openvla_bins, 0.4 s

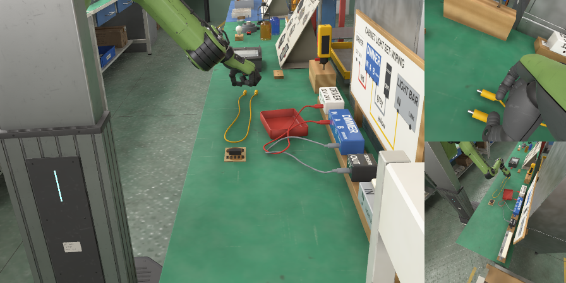R 119 -192 1637, 10 79 60, 98 4 -22, 11, tips 17 29 107, 18 65 108, 6 44 74, -10 40 66. Base. Camera 553, -6 -91 -42

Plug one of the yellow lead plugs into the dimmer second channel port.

125 147 142 127 120 134 14 128 132 128 128 124 128 128 128 128 128 128 128 128 128 128
